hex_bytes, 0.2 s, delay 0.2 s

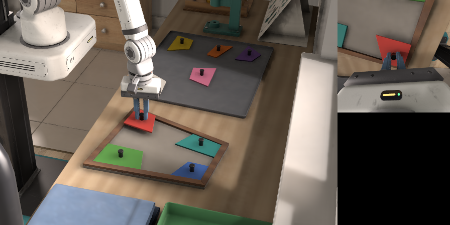R -68 939 1374, 1 100 0, -99 1 14, 14. Base. Camera 984, 1 56 83, 100 -1 0

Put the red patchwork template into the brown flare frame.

8117F48097E4847802FFF800800800
